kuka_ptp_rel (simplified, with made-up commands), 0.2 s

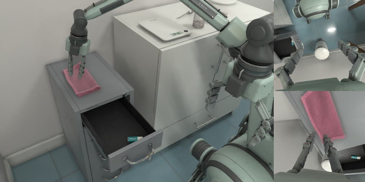R joints -37 131 -2 67 137 -57 -66, 569 -635 703, 16 -13 -98, -73 66 -21, 28. L joints 120 22 -85 104 121 -98 86, 407 -5 870, 0 0 -100, 0 100 0, 116. Torso joints 129. Camera 809 192 1283, -43 -64 -63, -84 54 2

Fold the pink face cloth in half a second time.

R: PTP_REL {A1 1.84, A2 0.53, A3 -0.36, A4 2.83, A5 -2.27, A6 -0.30, A7 10.31}
L: PTP_REL {A1 -0.02, A2 0.08, A3 0.00, A4 0.04, A5 -0.01, A6 0.01, A7 -0.03}
